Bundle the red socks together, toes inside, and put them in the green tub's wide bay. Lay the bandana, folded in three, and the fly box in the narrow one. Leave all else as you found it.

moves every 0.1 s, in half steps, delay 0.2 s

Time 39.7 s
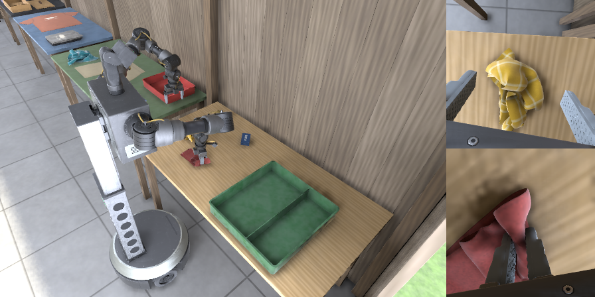C542 R470813574500600502530501405010e502707534 L422761670492598516587499550100e381663684

hold
hold
hold
hold
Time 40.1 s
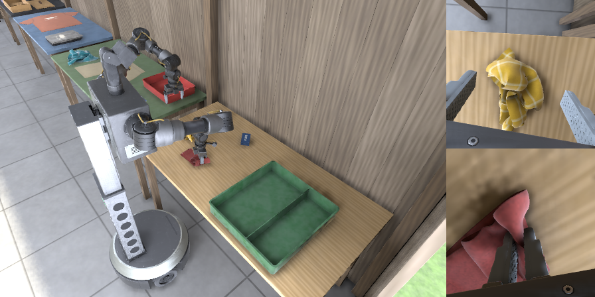C542 R470813574500600501530501404010e502707535 L422761670492598516587499550100e381663684

hold
hold
R491486506494486498500
R481458514489472495500
R472440525487464494500
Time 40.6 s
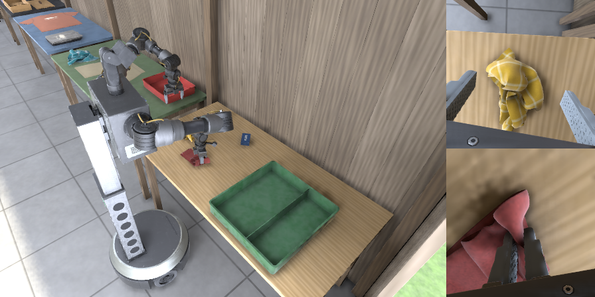C542 R470813574500600501530501405010e501706536 L422761670492598516587499550100e381663684

R466434531489464495500
R460442536489464495500
R455454540490464494500
R455470545491464492500
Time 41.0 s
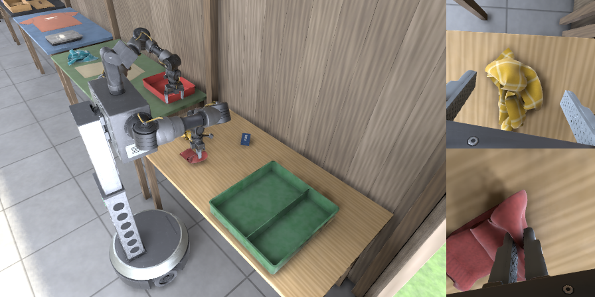C542 R464802579504600494551492414010e494697548 L422761670492598515587500550100e381663684

R453484548491464492500e424480575
R451502547491464492500
R452514545492464490500
R459528538494462491500
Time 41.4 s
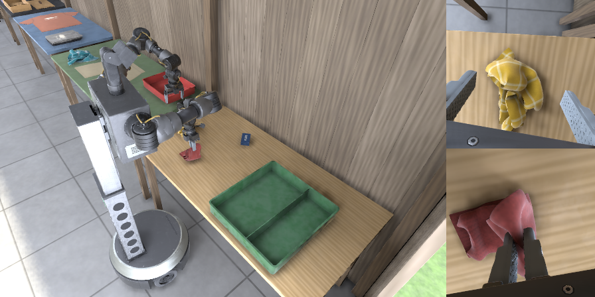C542 R457797587511599489568485428010e484693559 L422761670492598516587500550100e381663684

R464538534495462490500e443562530
R470550528497464491500e459614509
R478552519495468492519e468626494
R490536508497478493500e480582490
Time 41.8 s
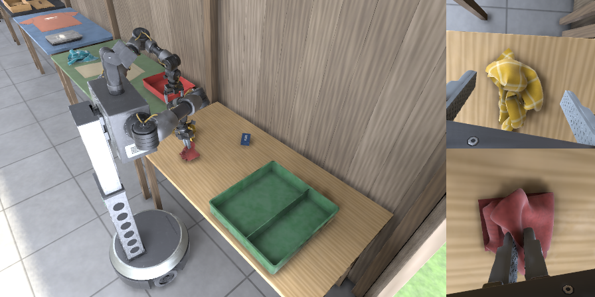C542 R447803596521597488584476451009e468705570 L422761670492598516587499550100e381663684

hold
hold
R501500498
hold
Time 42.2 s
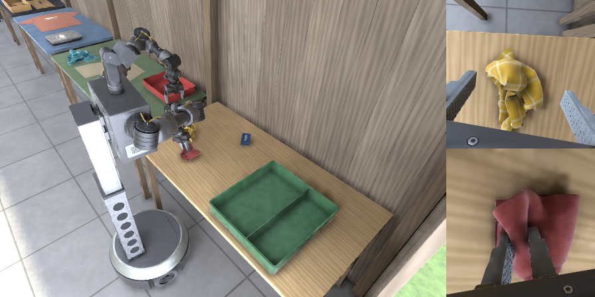C542 R445809598525596489589473463026e465716569 L422761670492598516587499550100e381663684

hold
hold
hold
hold
hold
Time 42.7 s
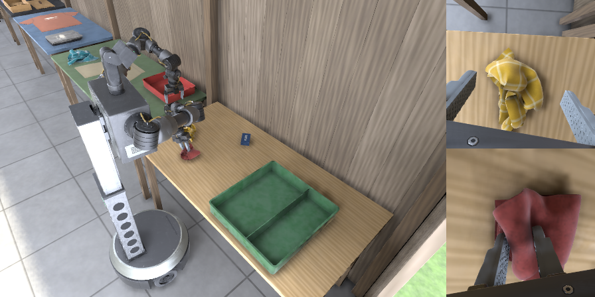C542 R445810598526596490588472462028e465716568 L422761670492598516587499550100e381663684

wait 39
R499494502499500502540
R494468506501504506540e511472502
R495442508505508510540e529436499
R509432504510512518540e557416485
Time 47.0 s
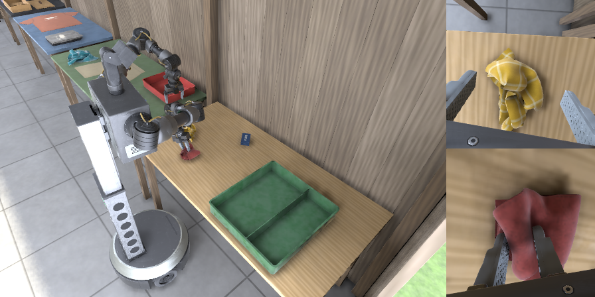C542 R445809598525596489589473462036e465716568 L422761670492598516587499550100e381663684

R528438497513516525540e581418462
R544442490515520529538e599432438
R550448489515520529500e596448428
R534466491510514521500e567472443
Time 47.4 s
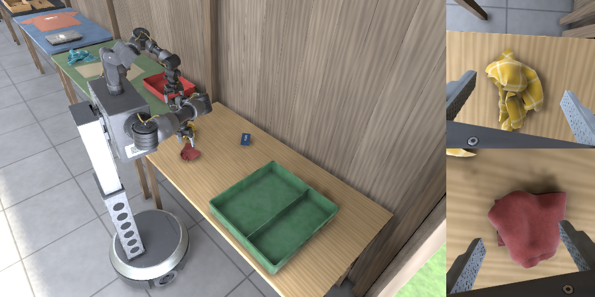C542 R447797598512599495587487453094e475702566 L422761670492598515587499550100e381663684

R514484497e529490473
Re506504494
hold
hold
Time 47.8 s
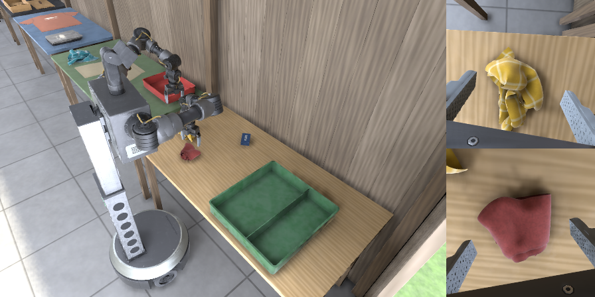C542 R453791597500600501584500446110e488695555 L422761670491598516587500550100e381663684

hold
R483526486500510500500
R465554477500518500500
R463570476500518500500
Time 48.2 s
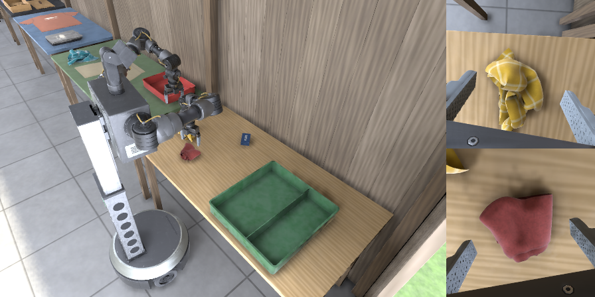C542 R453792597500600500584500445110e488695555 L422761670492598516587499550100e381663684

R478566483500512500500
R494562487500508500500
R506556487
R513546487
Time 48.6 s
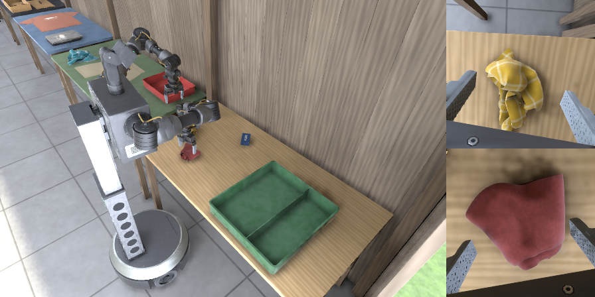C542 R447805593500600500577500437110e486706556 L422761670492598515587499550100e381663684

R515536488
R510520492
hold
hold
